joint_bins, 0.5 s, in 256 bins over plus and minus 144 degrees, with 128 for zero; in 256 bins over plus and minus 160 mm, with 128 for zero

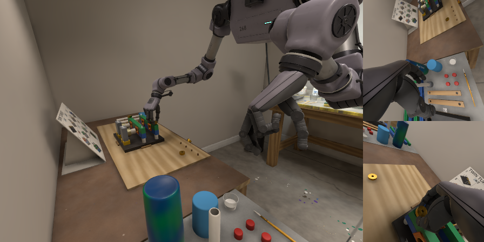R joints -12 35 102 50 -54 -27, 403 -399 142, -2 0 -100, 88 47 -2, 20, tips 15 29 124, 22 65 125, 5 63 124, -12 43 56, -28 40 51. L joints 9 20 119 31 -103 -49, 449 343 298, 4 37 -93, -52 80 30, 65, tips 15 -7 125, 24 -86 125, 5 -87 125, -11 -40 66, -27 -37 60. Torso joints 796. Base. Camera 772 510 466, -49 -81 -32, -84 53 -5

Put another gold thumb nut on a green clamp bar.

129 111 127 79 120 185 15 128 128 128 128 128 128 128 128 128 128 128 128 128 128 128 128 128 128 128 128 128 172 128 128 128 128 128 128 128 128 128 128 128 128 128 128 128 128 128 128 128
